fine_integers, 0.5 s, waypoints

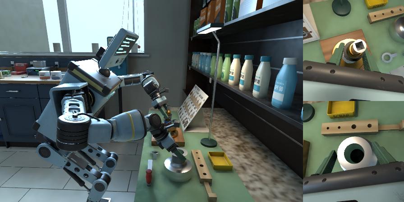R 584 -329 106, 64 15 -75, 21 -98 -2, 89. L 548 -3 164, 55 -32 -77, -50 -86 0, 44. Base. Camera 480 -1055 559, -3 96 -28, 100 4 1
58416,-32874,10626,-28496,-2888,-10625,8869,54806,-308,16382,27002,-7281,9796,4446,0,0,0

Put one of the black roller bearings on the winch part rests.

58200,-32437,13726,-28459,-2984,-10581,6974,54824,491,25567,26990,-7271,9804,3485,0,3,1
